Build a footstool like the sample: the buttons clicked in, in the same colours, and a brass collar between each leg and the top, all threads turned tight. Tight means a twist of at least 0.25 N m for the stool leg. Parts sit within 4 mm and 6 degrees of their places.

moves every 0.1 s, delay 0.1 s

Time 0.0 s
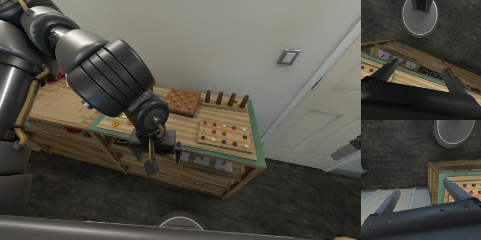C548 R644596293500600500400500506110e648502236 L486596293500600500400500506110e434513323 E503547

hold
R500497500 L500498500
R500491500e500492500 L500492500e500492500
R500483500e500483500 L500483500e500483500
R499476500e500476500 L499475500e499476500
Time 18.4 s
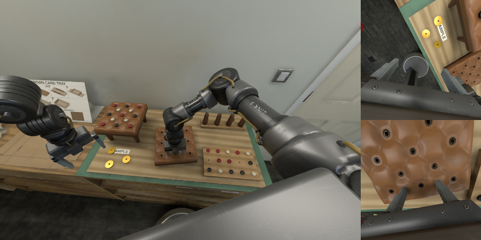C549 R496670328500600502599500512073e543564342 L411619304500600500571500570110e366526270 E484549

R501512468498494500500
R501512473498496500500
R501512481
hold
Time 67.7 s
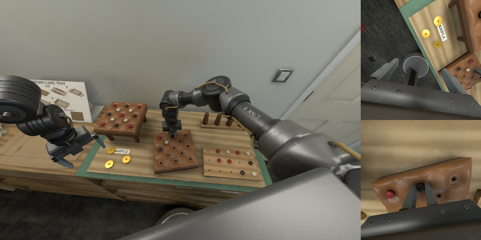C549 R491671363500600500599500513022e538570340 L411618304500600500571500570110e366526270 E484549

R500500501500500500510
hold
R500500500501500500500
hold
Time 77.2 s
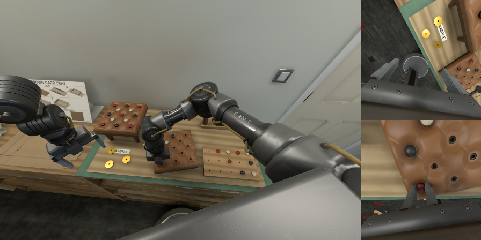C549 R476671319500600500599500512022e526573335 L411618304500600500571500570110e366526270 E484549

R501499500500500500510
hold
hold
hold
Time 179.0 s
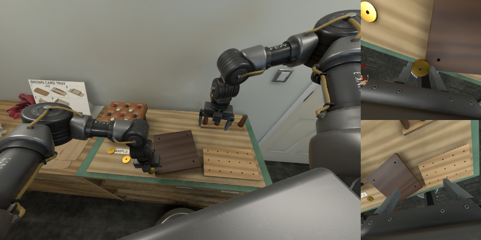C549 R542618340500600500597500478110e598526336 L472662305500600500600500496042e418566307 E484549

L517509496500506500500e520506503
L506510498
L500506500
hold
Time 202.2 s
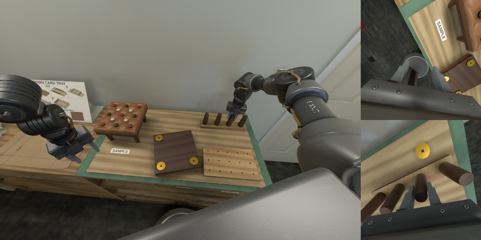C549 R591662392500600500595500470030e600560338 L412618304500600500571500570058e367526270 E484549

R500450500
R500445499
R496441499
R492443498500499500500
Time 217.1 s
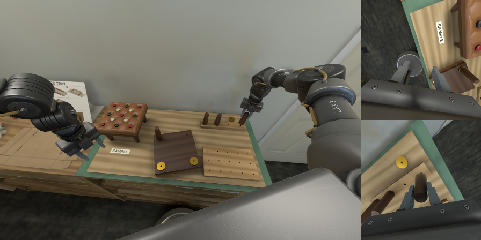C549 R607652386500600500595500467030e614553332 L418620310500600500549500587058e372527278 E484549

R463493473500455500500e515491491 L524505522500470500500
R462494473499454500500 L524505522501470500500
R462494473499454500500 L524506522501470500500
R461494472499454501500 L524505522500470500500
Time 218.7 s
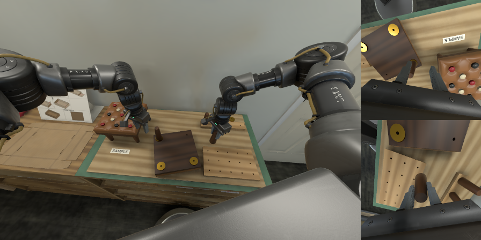C549 R547643342500600500440500580030e598542339 L458628345500600500408500538046e417536306 E484549

R463495473500455500500 L523505522500470500500e533515509
R462494472499454500500 L523505520501471500500e531513507
R463494472499455500500 L521505518501474500500e529511505
R465495474499458501500 L517508514501480500500
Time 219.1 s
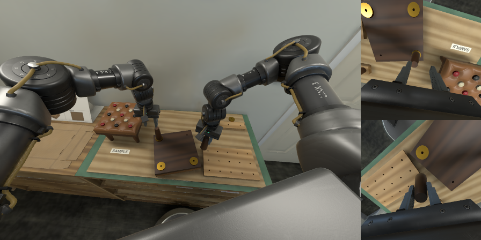C549 R532641331500600500404500530030e582540343 L467630354500600500400500500046e430542309 E484549

R470497477500463501500 L511511510500486500500
R479504485500475500500 L505513505500493500500
R488510491500486500500 L502512503
R495510497 L500509501
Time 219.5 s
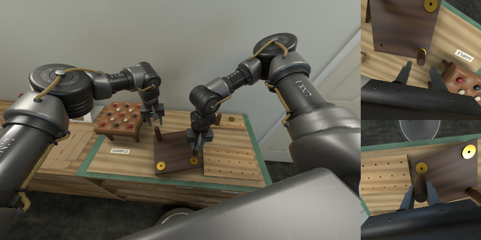C549 R523642325500600500400500492030e571541345 L470635357500600500401500486046e436546310 E484549

R499506499 L500505500
R500502500500500500500
hold
L500500500
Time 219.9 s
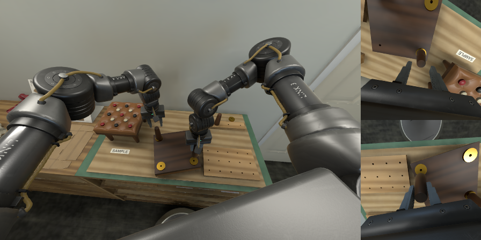C549 R523643325500600500400500491030e570542345 L470636356500600500401500487046e435547310 E484549

L500500500
R500500500
hold
hold
R500500499 L500501500500498500500
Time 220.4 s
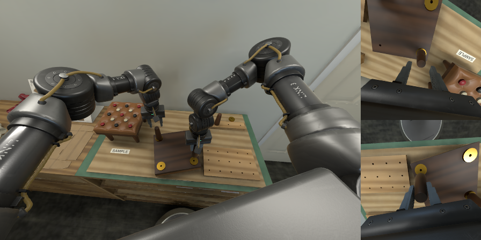C549 R523643325500600500400500491030e570543345 L470636357500600500401500487046e436547310 E484549

R499500497500499500500 L499503500500495500500
R499500495500498500500 L500505499500493500500
R499500495500498500500 L500506499500492500500
R499500495500498500500 L500507499500492500500
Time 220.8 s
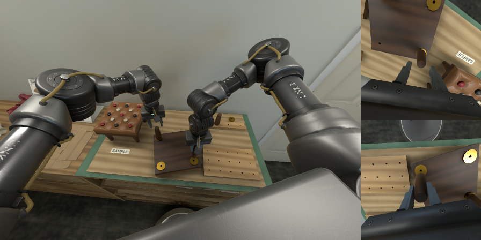C549 R522644323500600500401500489030e570543345 L470637357500600500402500480046e436549310 E484549

R499500495500498500500 L499506500500492500500
R499500495500498500500 L500506500500492500500
R499500495500498500500 L500506500500492500500
R499501495 L500506500500494500500
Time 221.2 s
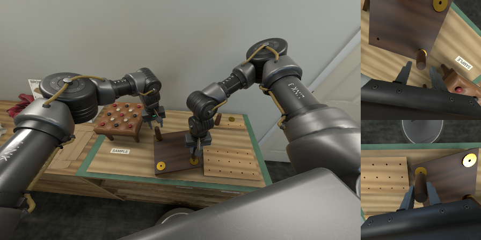C549 R522644321500600500401500486030e568543345 L470640357500600499405500468046e436552310 E484549

R499501495500498500500 L500506500501496500500
R499502496e495500500 L500506500
R499503498e496501500 L500506499500499500500
R500504499e498503500 L499505500
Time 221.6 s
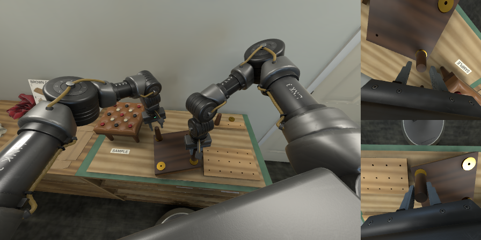C549 R522645320500600500401500484030e567544345 L470643357500600500407500464046e436554310 E484549

R500505499e498504500 L500506500
R501505499 L500506500
R500504500 L500506499
R500504500 L500506500
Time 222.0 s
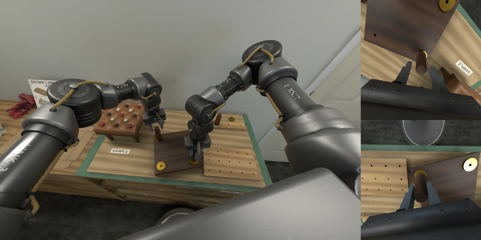C549 R522646320500600500401500484030e566545345 L470645356500600500407500464046e436555310 E484549

R499504500 L500506500
R500505500 L500506500
R500505500 L500506500
R500505500 L500506500
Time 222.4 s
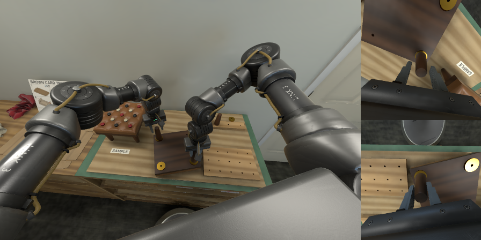C549 R522648320500600500401500484030e566547346 L470647357500600500407500464046e437557310 E484549

R500504500 L500506499
R500504500 L500506499
R500504499 L500506500
R500505499 L500504500
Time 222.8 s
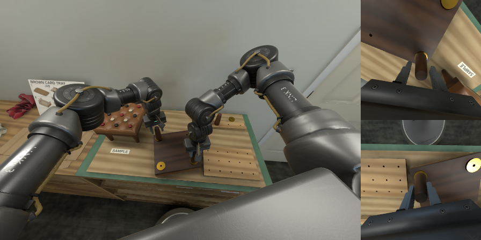C549 R522650320500600500401500484030e566549346 L470650356500600500407500464046e437559310 E484549

R500505500 L500502500
R500506500
R500500500
L500500501
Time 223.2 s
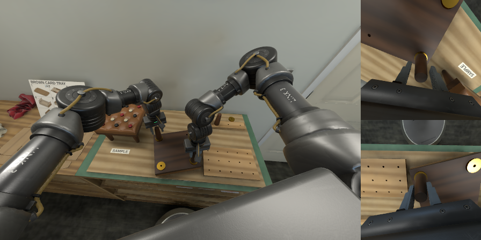C549 R522651320500600500401500484030e566549346 L470651357500600500407500464046e438560310 E484549

hold
hold
hold
hold
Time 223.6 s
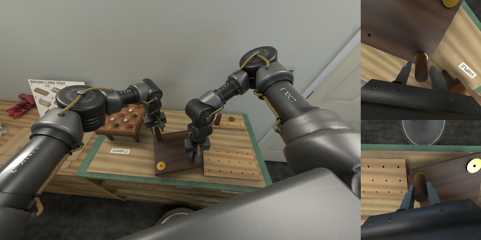C549 R522650320500600500401500484030e566549346 L470651357500600500407500464046e438559310 E484549

R500500500500524500500 L500500500500524500460
R500501500500549500500 L500500500500549500460
R500501500500563500500 L500500500500562500460
R500501500500564500500e501502500 L500500500500563500467e505484502
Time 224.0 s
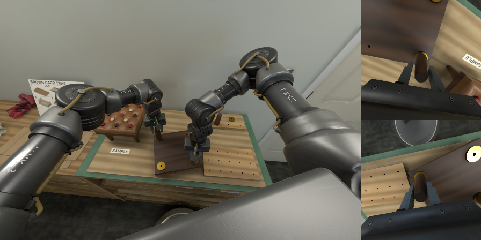C549 R522650320500600500403500526030e567550346 L470651357500600500400500505031e438557310 E484549

R500501500500564500500 L500500500500564500500e503488500
R500501500500564500500 L500500500500564500500e501495500
R500501500500565500500 L500500500500565500500e500499500
R500501500500564500500 L500500500500564500500e500500500
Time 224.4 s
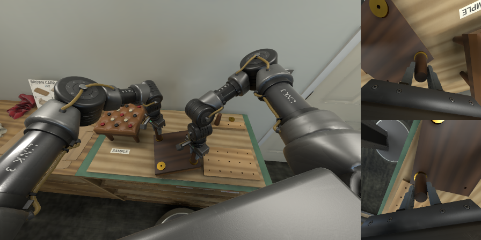C549 R522651320500600500459500591030e567551346 L470651357500600500440500580030e439553310 E484549

R500501500500564500500 L500500500500564500500
R500501500500565500500 L500500499500564500500e499500501
R500501500500564500500 L500500499500564500500e498502499
R500501500500565500500 L500500500500564500500e499503500
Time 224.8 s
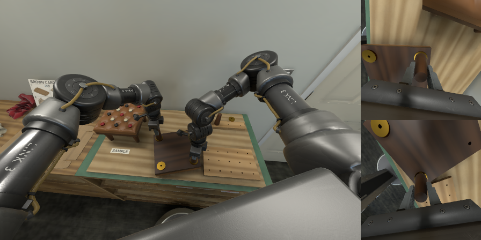C549 R521651320500600500545500589030e568552346 L470651357500600500524500597030e439553310 E484549

R500501499500564500500 L500500499500563500500e500499501
R500501499500565500500 L501500499500564500500e501498500
R500501499500564500500 L501500499500564500500e500499501
R500501499500564500500 L500500499500564500500e500500500
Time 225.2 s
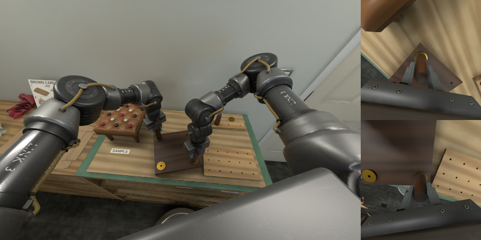C549 R522651320500600500598500522030e568554345 L470651357500600500590500543030e439553310 E484549

R500501499500565500500 L500500499500565500500e500502501
R500501499500565500500 L500500499500564500500e500501501
R500501499500565500500 L500500499500564500500e500501501
R500501499500564501500 L500500499500564500500e500500501
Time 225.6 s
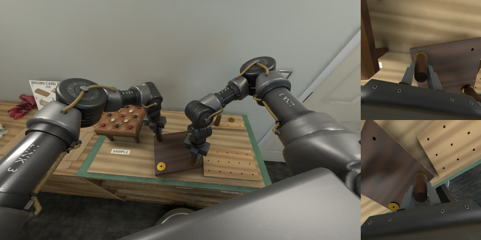C549 R522653320500600500578500438030e569556345 L470653357500600500591500458030e439555310 E484549

R499501499500564501500 L500500499500564500500e500501501
R499501499500565501500 L500500499500564500500e500501501
R499501500500564500500 L500500499500564500500e500500501
R499501500500565500500 L500500500500565500500e501498499
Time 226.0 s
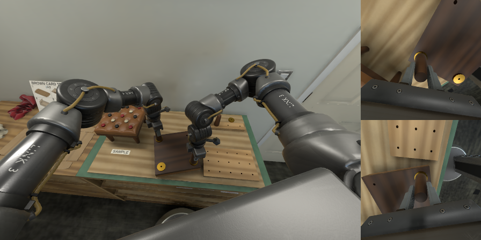C549 R522653320500600500501500400030e570558345 L470653357500600500525500403030e439555310 E484549

R499501500500565500500 L500500500500564500500
R499501500500560501517e503503500 L500500500500559500517
R499501500500539501500 L500500500500540501500
R499501500500517500500
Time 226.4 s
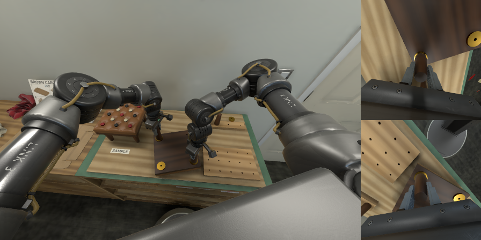C549 R522651320500600500426500433031e570557345 L470651357500600500444500417041e441550310 E484549

L500500500500503500500
R500500500500500500500
hold
hold
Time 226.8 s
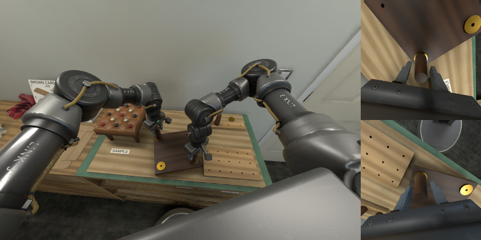C549 R522651320500600500422500438047e570557345 L470651356500600500439500421047e441550310 E484549

hold
hold
hold
R500501500500475500500 L499501500500476500500
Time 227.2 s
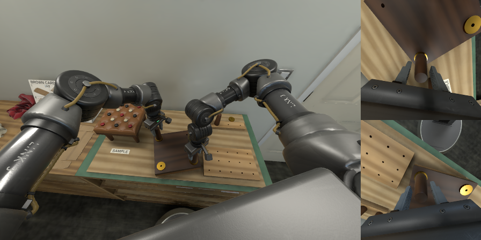C549 R522651320500600500422500438047e570557345 L470651357500600500439500421047e441550310 E484549

R500503500500450500500 L500502500500452500500
R500504500500437500500e498500500 L500504500500439500500
R500504500500436500500e496497500 L500504500500438500500
R500503500500435500500 L500504499500438500500
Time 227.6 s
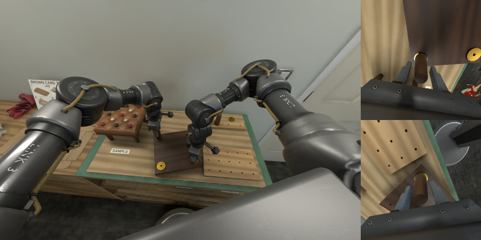C549 R522653320500600500486500401047e570557345 L470652357500600500508500400047e439556310 E484549

R499503500500435500500 L500504499500438500500
R500504499500436500500 L500504500500439500500
R500504499500435500500 L500504500500438500500
R500504500500435500500e498498500 L500504500500437501500e502511499
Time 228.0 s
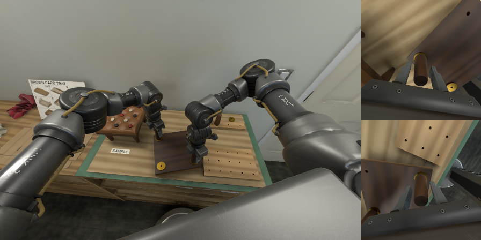C549 R522654320500600500569500427047e569558345 L470654357500600500581500441047e438562310 E484549

R500504500500435501500e497497500 L500504500500438501500e502506498
R500503500500435501500 L500504500500438500500e501502500
R500503500501435500500 L500504499500438500500e500503499
R500503500501436500500 L500504500500438500500e501504499
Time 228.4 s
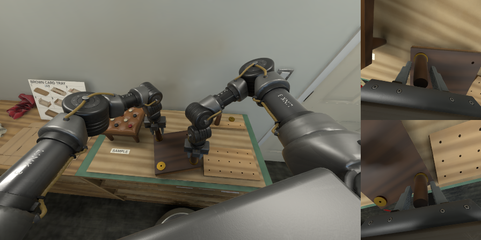C549 R522655320500600500600500509047e568557346 L470656357500600500597500523047e438564309 E484549

R500504500500436500500 L500504500500438500500e501504499
R500504500500435500500 L500504500500438500500e501504499
R500504500500435500500 L501504500500438500500e502506499
R500503500500435500500 L501504500500437500500e502505499
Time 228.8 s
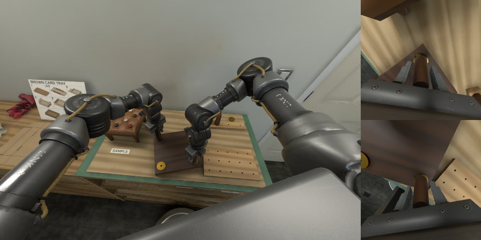C549 R522657320500600500556500583047e567556346 L470657357500600500547500588047e439566309 E484549

R500504499500435500500 L500504499500437500500e501503500
R499503499500435500500 L499503499500438500500e500502501
R500504500500434500500 L499503500500437500500
R500504500500435500500 L500504500500438500500e502504499
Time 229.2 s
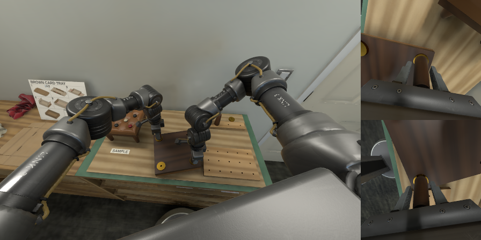C549 R522658320500600500470500595047e565556346 L470659357500600500463500593047e439568309 E484549

R500504500500436500500 L500504499500438500500e502502500
R500503500500435500500 L501504500500438500500e502502499
R500503500500435500500 L500504500500437500500e502505499
R500502500500434500500 L499502500500437500500e502505500
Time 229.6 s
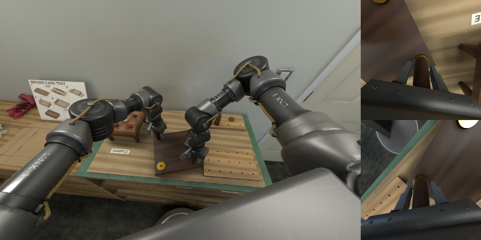C549 R522660320500600500407500537047e564555346 L470661357500600500405500533047e440569309 E484549

R500501500500438500483 L499500500500440500483
R500500500500460500500 L500500499500461500500e499502499
R500500500500484500500 L500500499500484500500
hold
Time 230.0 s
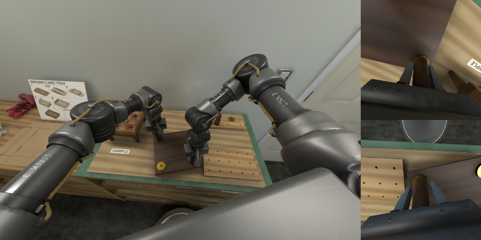C549 R522660320500600500402500479036e564554346 L470660357500600500403500476036e440570308 E484549

hold
R500500499500500500500 L500500499500500500493
R500500499500500500493 L500500499500500500504
R500500499500500500504
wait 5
R500500499500525500500 L500500499500524500500
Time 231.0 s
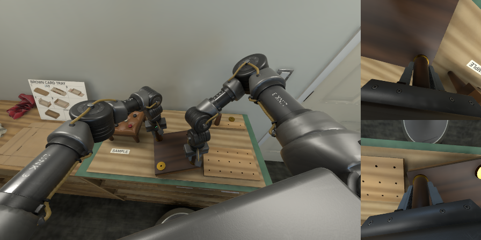C549 R522660320500600500402500479036e563554346 L470660357500600500403500476036e440570308 E484549

R500500499500550500500e502504500 L500500499500547500500
R500500499500564500500 L500500499499560500500
R500500499500565500500 L500500499499561500500
R500500499500565500500e504506500 L500500499500561500500
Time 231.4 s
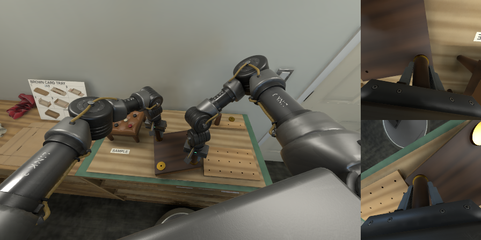C549 R522660320500600500414500551036e564556346 L470660357500600500411500545036e440567309 E484549

R500500499500566500500 L500500499500562500500
R500500500500566500500e503503500 L500500499500562500500
R499500500500565501500 L500500499500560500500
R499500500500565501500 L500500499500560500500e502496502
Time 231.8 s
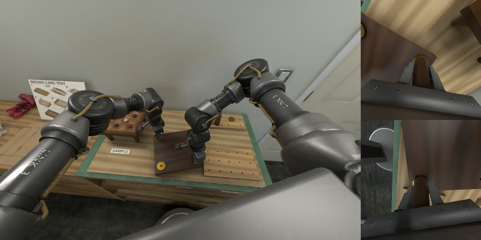C549 R522661320500600500487500599036e566558345 L470661357500600500475500597036e441562310 E484549

R499500500500566500500 L500500499500561500500e500501501
R500500500500565500500 L500500500500562500500e501502500
R500500500500564500500 L500500500500561500500e502501500
R500500500500565500500 L500500500500560500500e501500499
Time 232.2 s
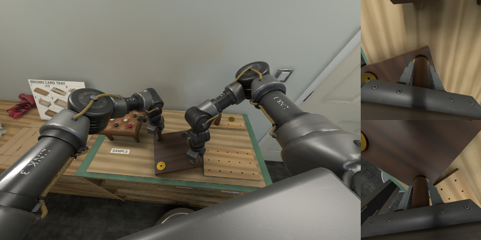C549 R522661320500600500570500572036e568561345 L470661357500600500556500583036e441562310 E484549

R500500500500565500500 L500500500500560500500e500501500
R500500500500566500500 L500501500500562500500e501500500
R500500500500565500500 L500501500500561500500e501502500
R500500500500564500500 L500501500500560500500e501502500
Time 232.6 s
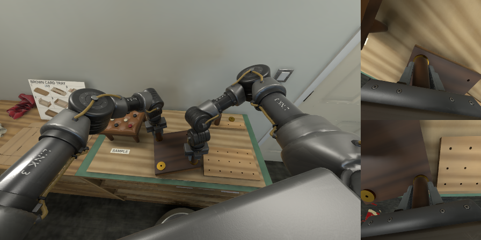C549 R522661320500600500600500491036e569563345 L470661357500600500599500515036e442562310 E484549

R500500500500565500500 L500501500500561500500e500500499
R500500500500566500500 L500501500500562500500e500499499
R500500500500565500500 L500501500500561500500e500502500
R500500500500565500500 L500501500500561500500e500502500
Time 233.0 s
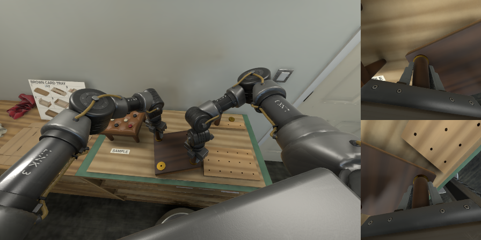C549 R522661320500600500555500416036e570565345 L470661357500600500577500436036e442562310 E484549

R500500500500565500500 L500501500500561500500e500501500
R500500500500564500500 L501501500500560500500e500499499
R500500500500564500500 L501501500500560500500e501499500
R500500500500564500500 L501501500500560500500
